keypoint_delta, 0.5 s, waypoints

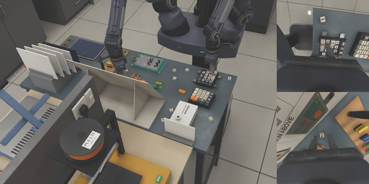R -211 1070 1133, 0 100 0, -40 0 92, 36. L 275 1056 1110, 9 99 -5, -44 0 -90, 23. Camera 1106, -8 73 68, 99 11 0

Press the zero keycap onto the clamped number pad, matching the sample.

R500500500 L512500494478502511478502511
